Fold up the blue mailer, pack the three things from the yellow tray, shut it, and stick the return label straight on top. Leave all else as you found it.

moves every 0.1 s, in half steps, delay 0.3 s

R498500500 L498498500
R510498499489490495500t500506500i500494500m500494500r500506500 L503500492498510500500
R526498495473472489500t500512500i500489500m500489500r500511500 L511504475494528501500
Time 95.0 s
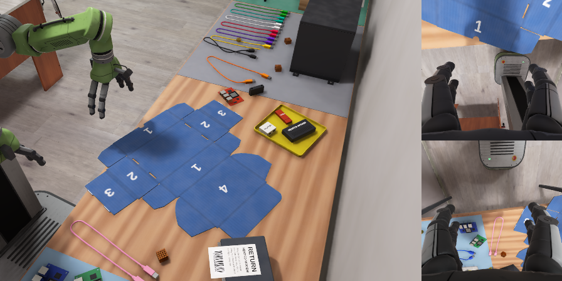C546 R388680388500600500545500589126t518426647i518574647m482574647r482426647e314634400 L430689475500600500455500411126t518574647i518426647m482426647r482574647e357645489

R544494497458458482500t500511500i500489500m500489500r500511500 L520504460492544501500
R557488502450448479500t500509499i500490499m500490499r500510499 L527502451490554501500
R563482505445442476500t500506500i500489500m500489500r500511500 L529502447488558501500
R563482507441440474500t500505500i500489500m500489500r500511500 L524500445488558499500
R557484510437440476500t500505500i500488500m500488500r500512500 L522498445488556497500
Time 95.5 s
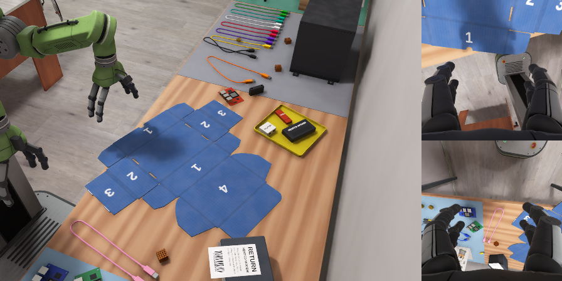C546 R396679386511597479525518595108t518438647i518562647m482562647r482438647e314636401 L433690468499600496435496424126t518574647i518426647m482426647r482574647e360645488

R551486509435440479500t500507500i500489500m500489500r500511500 L520498446488554497500
R543488506434440481500t500508500i500489500m500489500r500511500e479512492 L517496448488552497500e535510484
R538492500432442483500t500508500i500488500m500488500r500512500 L515496450489548495500
R532494499430442485500t500509500i500488500m500488500r500512500 L515496454489546495500
R526494501428444487500t500509500i500488500m500488500r500512500 L514496456490542497500
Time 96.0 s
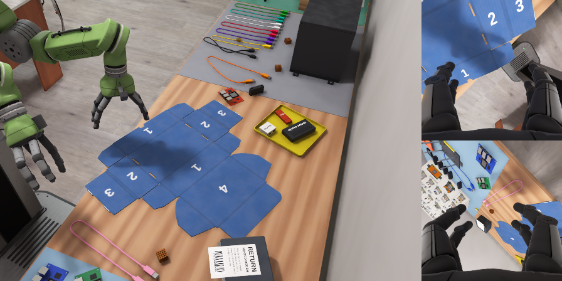C546 R413675387549569447484567573081t518448647i518545647m482545647r482455647e309641400 L440690454495599487406491467126t518574647i518426647m482426647r482574647e371646485

R523498508427444490500t500509500i500488500m500488500r500512500 L512496459489540495500
R519504512427444494500t500511500i500488500m500488500r500512500 L510496459489538495500
R520508514425448498500t500512500i500489500m500489500r500511500 L510494461489536495500
R522506516424450500500t500512500i500494500m500494500r500506500 L510494461490534497500
R526504517422450504500t500512500i500496500m500496500r500504500 L508496461490534497500
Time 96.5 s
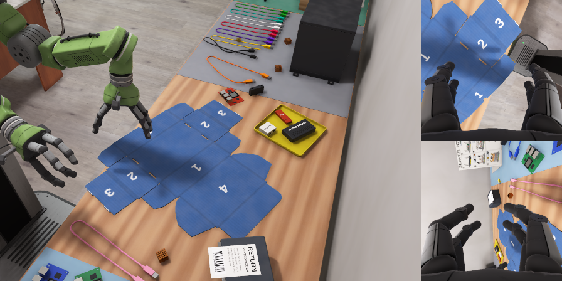C546 R422672388582528451471596504049t518462647i518527647m482527647r482473647e299645396 L444689441492598481401494508126t518574647i518426647m482426647r482574647e379647481

R530508519422452508500t500504499i500494498m500494498r500506498 L510494461489536495500
R530514515423454512500t500512496i500479492m500479492r500521492 L508494461491536495500
R529520509421456518500t500504500i500500501m500500501r500501500 L508494459491536495500
R524526499420460524500t500508498i500492497m500492497r500508497 L508494457491538493500
R517530488421464530500t500498502i500510503m500510503r500490503 L508492457491542493500
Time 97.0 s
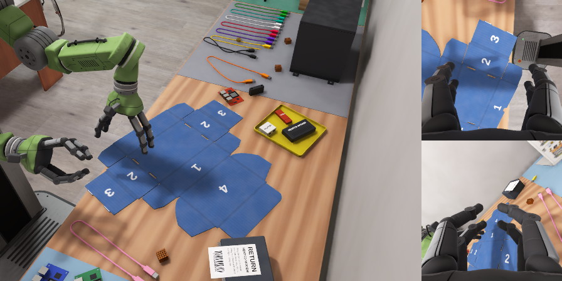C546 R430673394598506482483571432022t518478646i518516646m482516646r482484646e294649398 L447688430488596476409499541126t518574647i518426647m482426647r482574647e385646477

R506532483423468534500e527478509 L503492455493544491500
R492534483424470538500r500492503e521476504 L501492454495546488500
R471534491426472542500 L499494450499552488500e521492466
R450532503428474546500 L496494446501556486500e522494459
R425530516429472548500r500499500 L492494443502560484500
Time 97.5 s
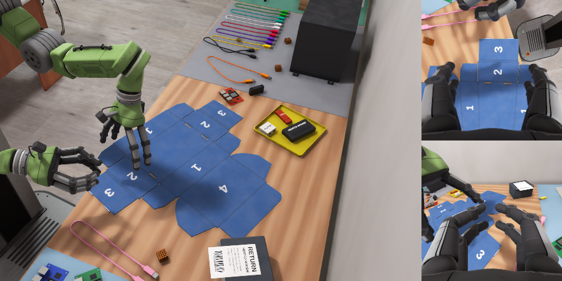C546 R435683393595532505506497400018t518482647i518516646m482516646r482484646e301648403 L449687417484596475435509575126t518574647i518426647m482426647r482574647e393643469

R404520528430472546500 L490492441504564481500
R389510532434472541500 L486492441506564481500
R381498531437474535500 L484492443508562481500
R382486523443474528500 L482490448508560481500
R393474511450476521500 L483490452508556483500
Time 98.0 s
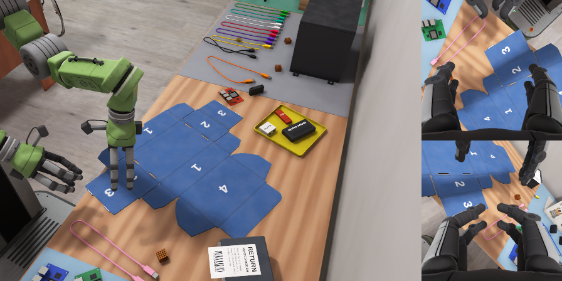C546 R414690397573568493541448425020t518482647i518517646m482518646r482482646e291638400 L448686402487598487487511598126t518574647i518426647m482426647r482574647e397640457

R408466502456480517500 L483490457508548485500
R421462494459484512500 L486490463509544487500
R445470494471488507500 L489492475505530491500
R476486501 L493496491502514496500
L498498502
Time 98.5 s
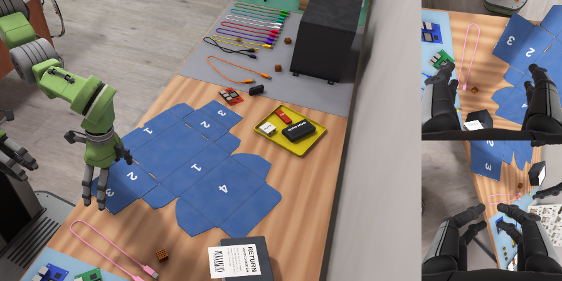C546 R388684398564573475562432461020t518482647i518517646m482518646r482482646e277637389 L444684390497600498532503595126t518574647i518426647m482426647r482574647e395638448

hold
hold
hold
hold
R496498504 L496498502
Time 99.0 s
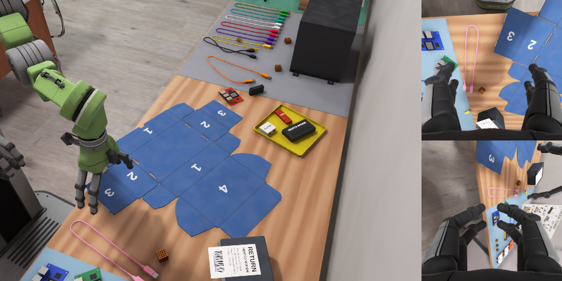C546 R384682397563572471565430470020t518482647i518517646m482518646r482482646e275637382 L444683388500600500542500591126t518574647i518426647m482426647r482574647e394637445

hold
hold
hold
B500502499
B500509497
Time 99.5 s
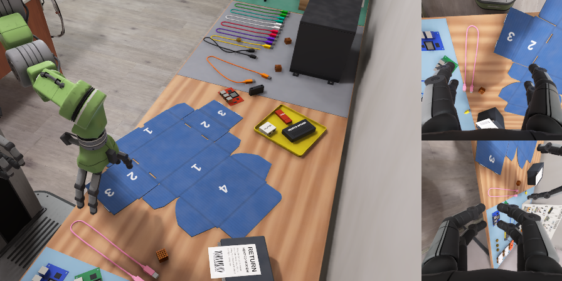C546 R383681398563572471565430470020t518482647i518517646m482518646r482482646e275637382 L443683388500600500542500591126t518574647i518426647m482426647r482574647e394637446

B501517493
L501498508 B502526489
B502535486
B502543483
B503549481
B504554478
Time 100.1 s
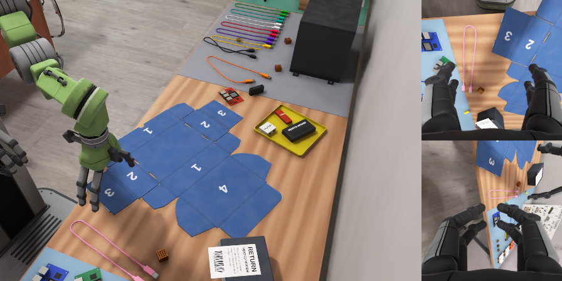C546 R385682401563572470564430468020t518482647i518517646m482518646r482482646e277637388 L445683391500600500544499590126t518574647i518426647m482426647r482574647e397637450

B504559476
R498500500 B504563474
B505566473
B505568473
B505569473
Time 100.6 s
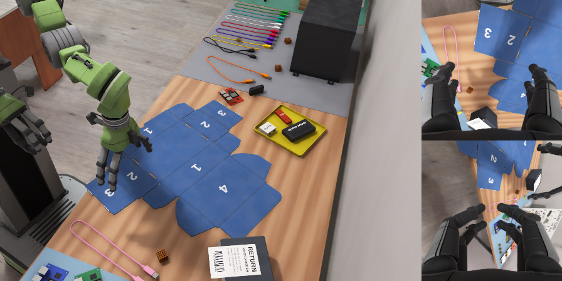C546 R395681420560572465562430464020t518482647i518517646m482518646r482482646e286637414 L454683405500600500550500587126t518574647i518426647m482426647r482574647e411637467

B505568473
B505566473
B504563474
B504559476
B503554478
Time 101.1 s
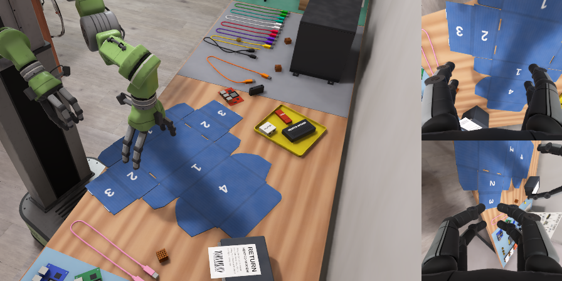C546 R413681445556572459558430457020t518482647i518517646m482518646r482482646e305637454 L469683424500600500559500580126t518574647i518426647m482426647r482574647e435637492

B503548481
B502541484
B502534487
B502526489
B501517493
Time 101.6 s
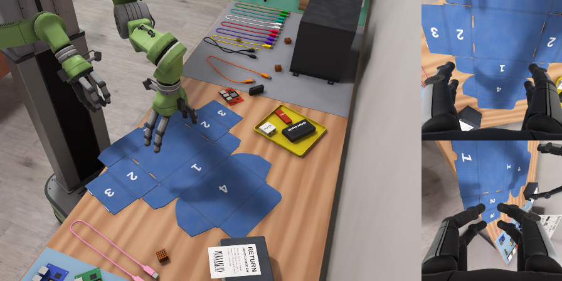C546 R426681461553572454554431453020t518482647i518517646m482518646r482482646e317637476 L481683436500600500565500576126t518574647i518426647m482426647r482574647e449637504

B500508496
hold
hold
hold
hold
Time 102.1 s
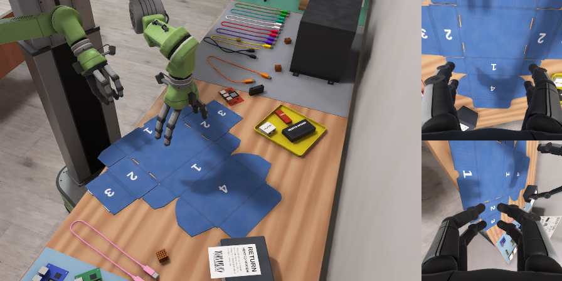C546 R433681468551572453553431451020t518482647i518517646m482518646r482482646e324637486 L487683441500600500568500573126t518574647i518426647m482426647r482574647e457637510

hold
hold
hold
hold
hold
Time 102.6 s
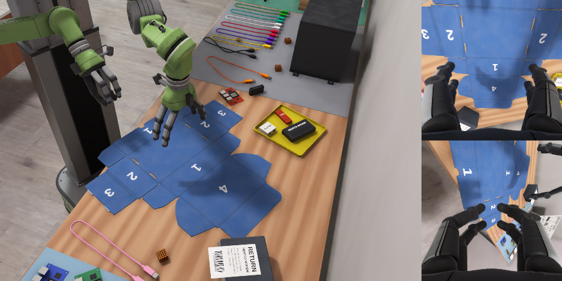C546 R432682467551572453552430451020t518482647i518517646m482518646r482482646e324637486 L486683440500600500568500573126t518574647i518426647m482426647r482574647e457637510

R498502501 L498500501
R499510503e501512502 L499510503e500512500
R502526504e500528500 L500526504e500528500
R502540504e500540500 L502542504e500540500
R501550502e500544500 L501550502e500544500
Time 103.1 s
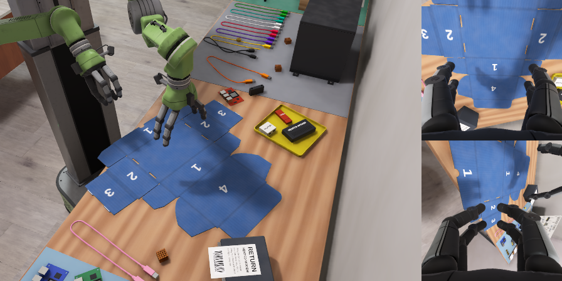C546 R432682468551572453553431451020t518482647i518517646m482518646r482482646e324637486 L486683440500600500568500573126t518574647i518426647m482426647r482574647e457637510

R499548503e500544500 L501548502e500544500
R499544503e500544500 L499544503e500544500
R499542503e500544500 L499540503e500544500
R499544503e501546502 L499542503e500544500
R499538503e501544502 L499538503e502542499
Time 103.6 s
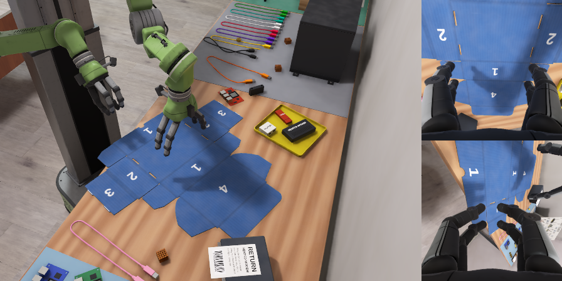C546 R432693468551572453553430451020t518482647i518517646m482518646r482482646e324647486 L486694440500600500568500573126t518574647i518426647m482426647r482574647e457647510

R499524503e501538502 L501524502e501536497
R499510503 L501508502
hold
hold
hold
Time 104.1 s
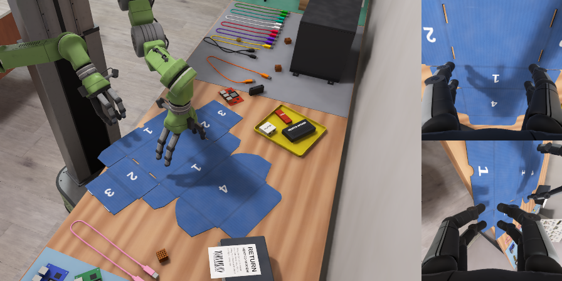C546 R432703468551572453553431451020t518482647i518517646m482518646r482482646e324659486 L486705440500600500568500573126t518574647i518426647m482426647r482574647e457659510

hold
E496500
E477498
E449495
E426493
E424493
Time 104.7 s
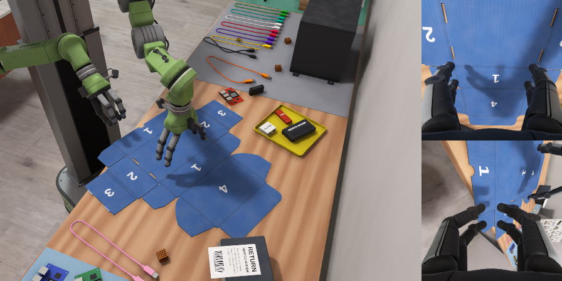C546 R432703468551572453553431451020t518482647i518517646m482518646r482482646e324659486 L486705440500600500568500573126t518574647i518426647m482426647r482574647e457658510

E443494
hold
hold
hold
hold
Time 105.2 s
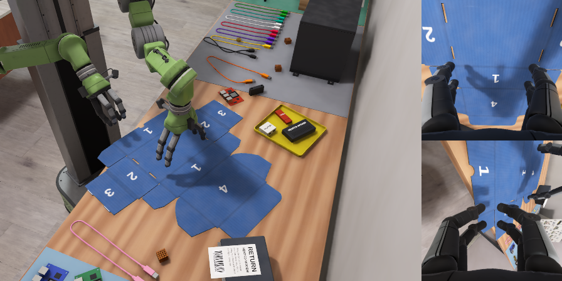C546 R432703468551572453553430451020t518482647i518517646m482518646r482482646e324659486 L486705440500600500568500573126t518574647i518426647m482426647r482574647e457658510

hold
hold
R496526493e496514510 L496526496e500498500
R493554484e494512511 L492554489e496508496
R492566480500502500500 L492568486500502500500
R494564483 L494562486
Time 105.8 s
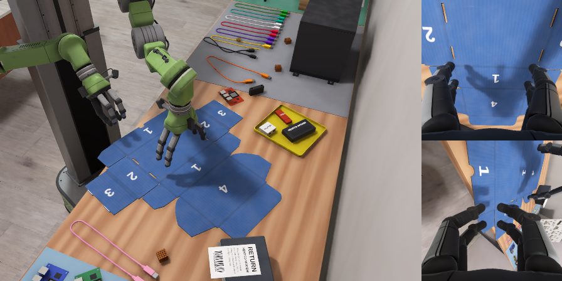C546 R432703468551572453552430451020t518482647i518517646m482518646r482482646e323660487 L486705440500600500568500573126t518574647i518426647m482426647r482574647e457658510

R497554492 L496546493
R499542499 L497534500
R500520503 L500526503
R500506503 L499532507
L500534506
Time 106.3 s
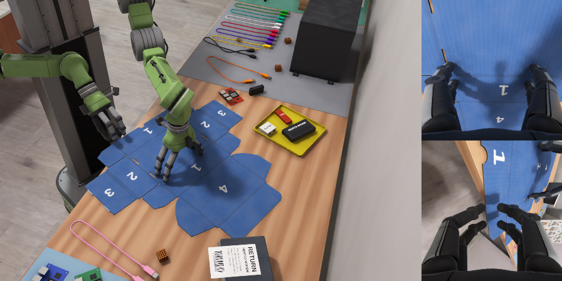C546 R431720463551572452552431450020t518482647i518517646m482518646r482482646e323662491 L484720436500600500569500573126t518574646i518426647m482426646r482575646e456660508

Lt500498501r500498501
hold
Lt499497501r500497501
hold
hold
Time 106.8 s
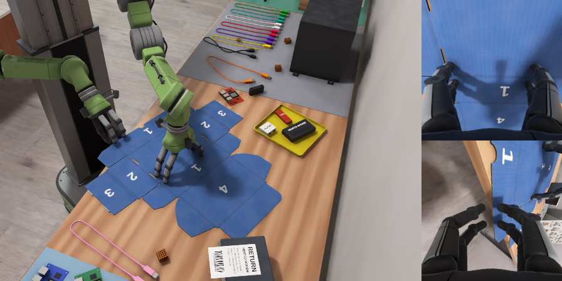C546 R430721464551572452552430451020t518482647i518517646m482518646r482482646e323662491 L484720436500600499569500573126t519576646i518426646m482426647r482576646e457659508

R506502494 Lt499496502r500496502
R507502490
Re499540504 Lt499495502i500501501
Lt499495502
R506502497 Lr500496502
Lr500496502
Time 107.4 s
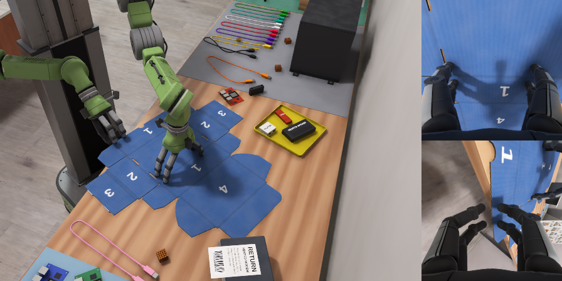C546 R430721463551572452552430451020t518482647i518517646m482518646r482482646e324663492 L484720436500600499569500573126t519575646i518426646m482426646r482575646e457659508

Lr500495502
R509500492 Lt499494503
R516500484 Li500502501
R517496483
R514486489e507514507 Le497508508
R511482494e504514501 Lt499494502
R510480496t500501500e504506499 Lm500501501r500495501
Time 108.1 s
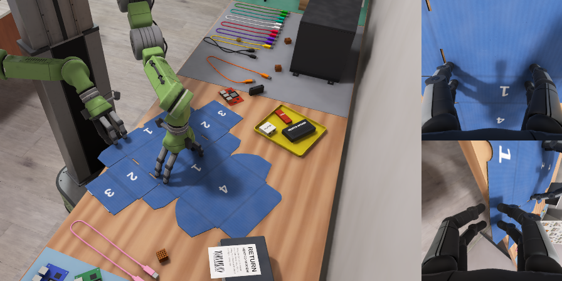C546 R432721462551572452552430451020t518482647i518517646m482518646r482482646e325663494 L484720436501600500569500573126t519575647i518425646m482426646r482575647e457659508

R510478496499500499500r500502500e501504496
R511474494496500496500e499510493 Li500503501e497512508
R514472492496500496500t500503499e503516497 Lt499493502e497508508
R518470487t500504499r500504499e510512504 L499536507r500496502
R524476479503502503500r500505498
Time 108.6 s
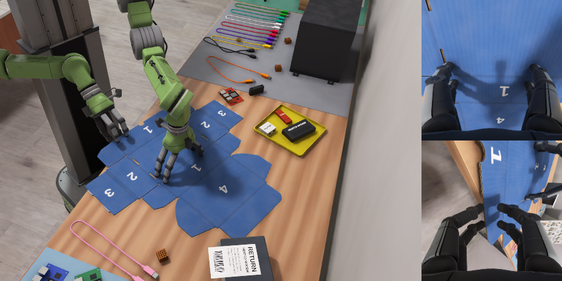C546 R434716461551571452552430451022t518480647i518517646m482518646r482480647e326666495 L484720436501600500569500573126t519575647i518425646m482426647r482574646e457659507

R531484472508502509500t500505498
R533494470517500517500t500506498r500506498 Li500504502m500501500
R528502475523500526500 Lt498492503r500498501
R521502482520500523500t500506498r500506498
R514500489511500511500r500506498
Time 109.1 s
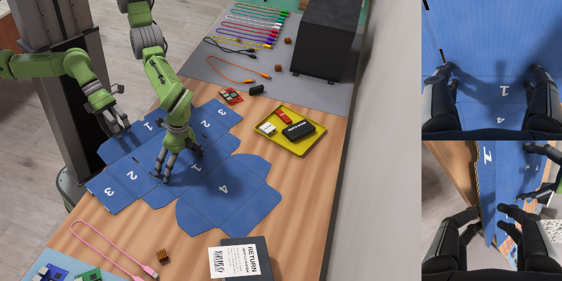C546 R437711458550572452552431450022t518480647i518517646m482518646r482479647e331669497 L484719436500600500569500573126t519575646i518425646m482426647r482572647e457658507

Rt500506498r500507498 Lt499491503m500501500r500499500
Rr500507499 Li500505502
Rt500504499i500499500m500499500r500504499
R511498492503500503500t500510496i500486495m500486495r500514495
R514498486508498509500t500521491i500472486m500472486r500529486 Lr500500501
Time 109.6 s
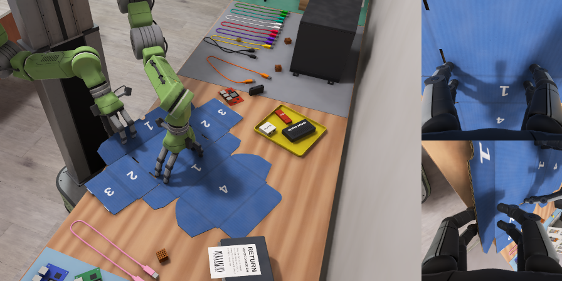C546 R440711455539584462561446442020t518481647i518517646m482518646r482481646e343671499 L484719436500600500569500573126t518575646i518425646m482426647r482573647e457658507

R518498482516500516500t500530484i500463476m500462476r500540475 Li500506502
R523496477520500520500t500523487i500474482m500474482r500533479
R526494477524500524500t500521488i500477485m500477485r500531480 Lt499490504r500500499
R530492476525500526500r500531481 Li500506503
R531492475525500528500
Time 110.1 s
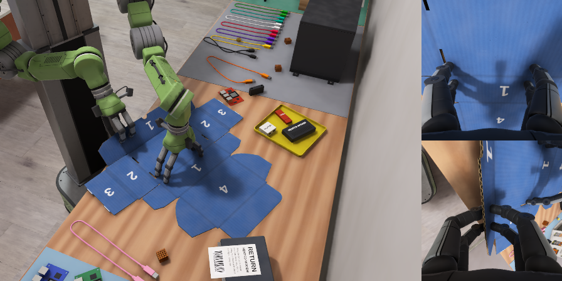C546 R441711454534588468564453440000t518490643i518503640m482503640r482490643e349672498 L484719436500600500568500573126t518575646i518425646m482426646r482573647e457658507

R531494475525500528500i500476484m500476484
R525494480520502520500 Li500506503m500501501
R516494487508502509500 Lt499489504r500500501
R508496494501500501500 Lt499489503i500507502
Rt500520489i500475482m500474482r500530482 Li500507502
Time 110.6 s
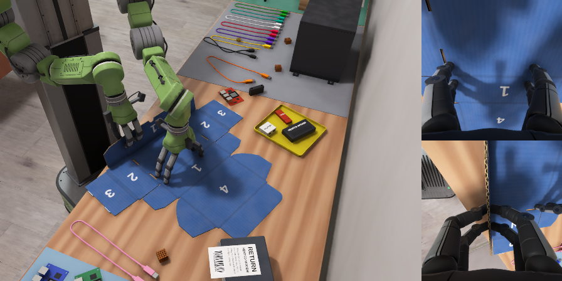C546 R446711449511599489572484433000t518490643i518503641m482503641r482490643e372668489 L484720436501600499568500573126t518575647i518425646m482426646r482574646e457659507

R507498496
hold
L497528508t500490501i500509501m500507500r500494500
L499514507t500487501i500513501m500512500r500488500
L499502504501500501500t500486501i500514501m500513500
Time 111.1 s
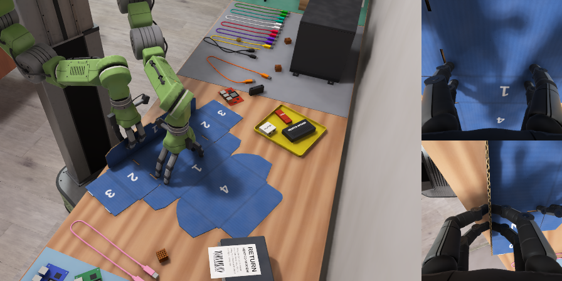C546 R447710448507599493573490432000t518490643i518503641m482503641r482490643e376666487 L485720436501600499568500573126t518575646i518425646m482426647r482574647e457659507

L500492503t500487501i500515501m500514501r500487500
L510472513494500500500t500491500i500513500m500513500r500488500
L527444527487498499500t500494500i500513500m500512500r500488500
R499502504506500506500 L542424540480498503500t500496500i500513500m500512500r500488500
R501504501517500517500 L555422547473500510500t500495500i500513500m500513500r500488500e530518547
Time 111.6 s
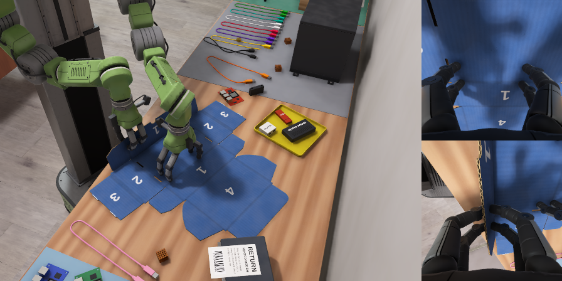C546 R448710447508599493573490432000t518490643i518503640m482503641r482490643e377666487 L485718436500600500568500573105t518560647i518439646m482440647r482560647e457658507

R506508497523502526500 L569428552470500518500t500493500i500513500m500512500r500488500e542512548
R507510496524500527500e564468459 L580436555470500527500t500492500i500513500m500512500r500488500e555502547
R504502496525500520500e552470462 L585444560467500532500t500491500i500505500m500505500r500490500e538498524
R497494494525500511500e524486479 L585454562465502535500t500490500i500505500m500505500r500495500e566488550
R493488493523500500500e514498483 L586466567463502537500t500490500i500504500m500504500r500496500e569482550
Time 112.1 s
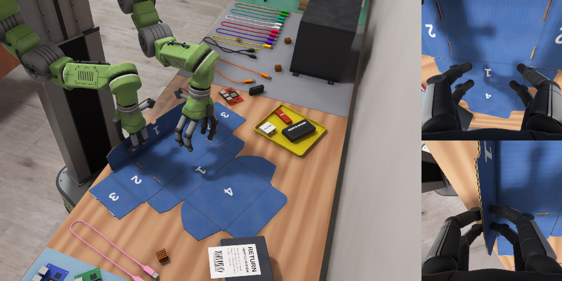C546 R448711447495600504573507432000t518489644i518502640m482503641r482490644e383662483 L499700446492597478566522572076t518551647i518459646m482459646r482542647e462663520

R492484494520500492500 L588482571465502535500t500490500
R490488496517500489500 L579510568466500534500t500488498i500519496m500520496r500480496
R492492494514500489500e492466491 L566536555470500530500t500499500i500501500m500501500r500499500e535496524
R493498496511500492500 L542562534479500521500t500500501
Rt500520489i500475482m500474482 L517574511489500511500t500502501
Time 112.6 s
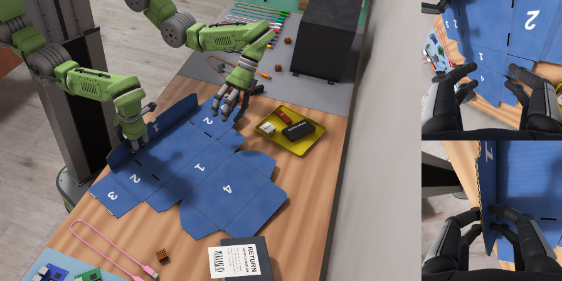C546 R448708446492597523573521435000t518489644i518502640m482503640r482490644e390658476 L521691462463578450553563557052t518535647i518467646m482467646r482533647e479660533

L483562483496500504500
L453532453
R497500500501500501500 L448504448503500497500
R499502501500500503500 L460492463506500494500
R501502504496500504500 L470484473509498489500t500499500
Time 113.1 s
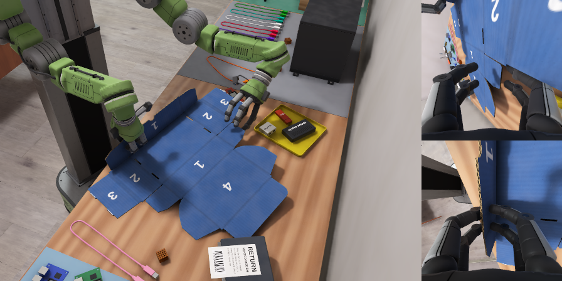C546 R447708446496596528574521436000t518489644i518502641m482503640r482490644e388654475 L527705465452563440543577547050t518533647i518468646m482467646r482532647e488660538

R504504507493500507500 L468482470513498487500
R506508508490500510500 L462484462517498483500
R504516510487500513500 L455492452520500480500
R503520508489500511500e516498504 L449504449523500477500e482502479
R504518507491500508500 L449518452524498476500t501494499
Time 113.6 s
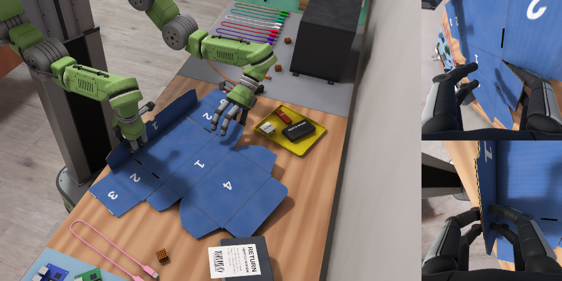C546 R448708446492597523573522435000t518489644i518502640m482502641r482489644e390654476 L517703456458572445549569553051t518535647i518467646m482467646r482534647e480663534

R506510506494498506500i500474481m500477482r500533480 L451532456526498475500t501490499
Rt500521487i500476484m500479485r500535478 L453544462526498477500t502487498
L459550467520498483500t502483498r500494499
R508504506 L466550474514496489500t502480498r500493499
L472538486508496494500t503478498r500491499
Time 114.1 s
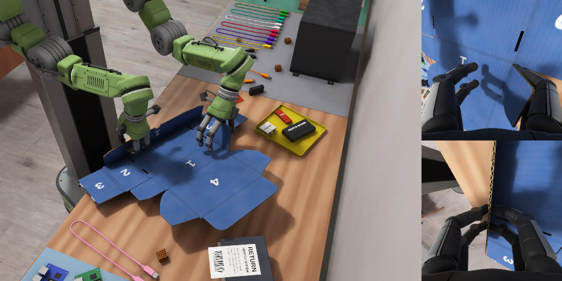C546 R447712446482597515570523433000t518491643i518504641m482500640r482486645e392653477 L508709444479591465563540566061t517544647i518467646m482467646r482538647e470663523

Rt500518489i500472481m500478483r500537477 Lt503475497r500490499
L480508497t503473496
Lt503472496r500489498
Lt503471495r500489498
L472482491496502510500t503470494r500489498
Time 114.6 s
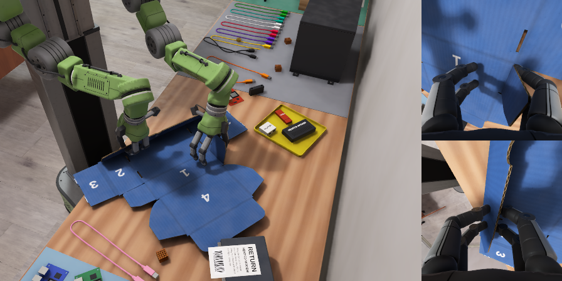C546 R447713446481597516570524432000t518492642i518506642m482500641r482485645e392653477 L506716441487595472567529568060t517543647i518467646m482467646r482537647e468664520

L459448484490512518500t503469494
L451424487489514528500t503468493r500490498
L448416496491506537500t503467492
L456440515501488544500t503464491
Rt501522489m500482486r500542475 L470476541514464548500r500489499
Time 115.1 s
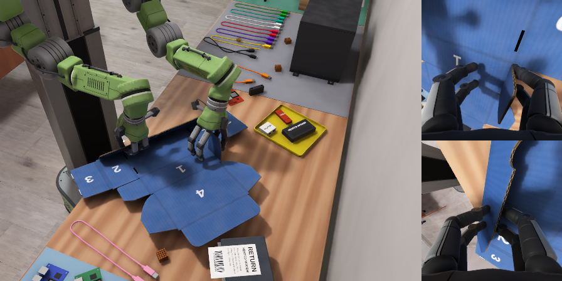C546 R446713446480597516570525433000t517491642i518505642m482499640r482482646e392654477 L503708440480593470571535561058t517541647i518467646m482467646r482534646e469662519

Ri500477483r500542474 L483504557524448550500t504463490
L487512561527442552500r500494500
L489512557527442552500r500501501
L490512555528440551500r500507501
L494512557528440548500t504476493r500508501
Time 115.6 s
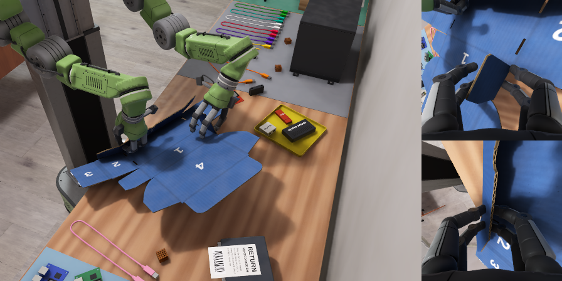C546 R445712447481597516572525435000t517484644i518498640m482498639r482483645e392653477 L503695452458586470539547579051t516534646i518467646m482467647r482525645e476656523

Rt502528486i500481485m500477483r500535477 L496508561527440547500t504479494m500503500
L500506562528440545500t504484495m500504500
L506504565530442544500t503491497
Rm500472482r500530480 L508506571527444544500t503495498i500502500m500508499
L513510581524446544500t503498499i500501501m500509499
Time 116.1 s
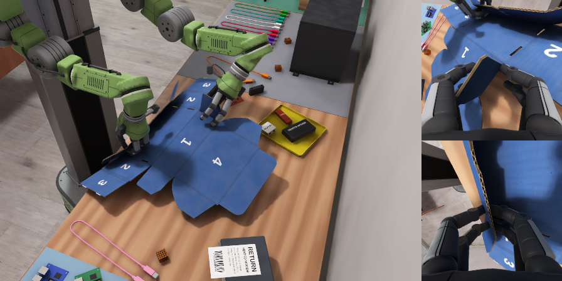C546 R447711446482597516573524435000t516484644i518498639m482506642r482491643e393653476 L505696467444575466487532594035t519518643i518466646m482462647r482532646e478655532

L504528583517460540500t502502500m500511498
Rm500469481r500526483 L487552581503480534500t500505501m500513498
L472570548493492527500t499505501m500514498
Ri500483487r500524484 L458584500490496524500t498511502i500500499m500511498e503528503
L466568460491500517500t497511502m500509499r500502500
